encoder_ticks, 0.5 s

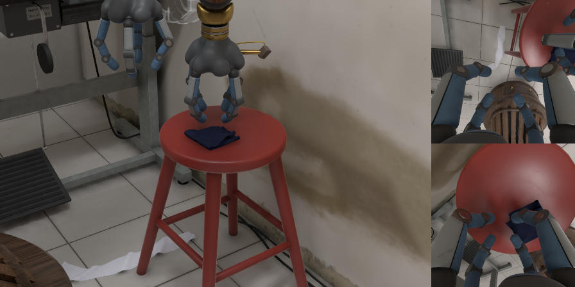R joints 6 58 -95 55 66 -66 -135, 718 64 489, 2 4 -100, -98 -18 -3, 54, tips 0 -37 179, 37 0 179, 0 37 179, -38 0 179. L joints -63 53 101 103 -51 -89 100, 599 212 583, 0 0 -100, 81 -58 0, 73, tips 0 46 179, 46 0 179, 0 -46 179, -46 0 179. Torso joints 201. Camera -5 -967 1078, 51 72 -47, 82 -57 1
2111,2713,964,2669,2798,1301,511,54,0,-37,179,37,0,179,0,37,179,-38,0,179,1331,2646,3201,3219,1468,1040,3188,73,0,46,179,46,0,179,0,-46,179,-46,0,179,201

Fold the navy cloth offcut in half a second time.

2091,2697,971,2626,2797,1323,485,48,0,-33,178,33,0,179,0,33,179,-33,0,179,1331,2646,3201,3219,1468,1040,3188,73,0,46,179,46,0,179,0,-47,179,-47,0,179,201
